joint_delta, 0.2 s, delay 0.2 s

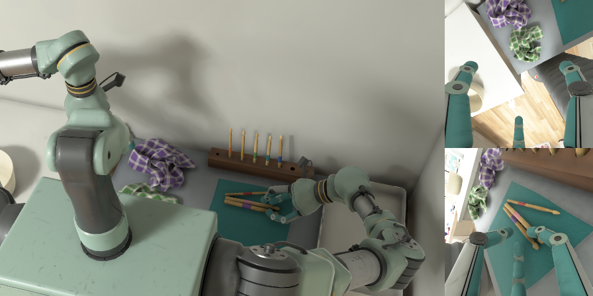R joints 45 42 -68 67 140 -68 106, 505 -178 40, 2 79 -62, -1 -62 -79, 26, tips 0 -20 147, 18 14 148, -17 10 146. L joints 90 50 -78 125 -126 124 -57, 397 218 317, 0 0 -100, 0 -100 0, 142, tips 0 82 147, 71 -41 147, -71 -41 147. Torso joints 470. Camera -302 -239 1205, 63 15 -76, 24 -97 0

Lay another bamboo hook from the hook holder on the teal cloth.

R526539496564500496552498t500500500i499497499m500499500
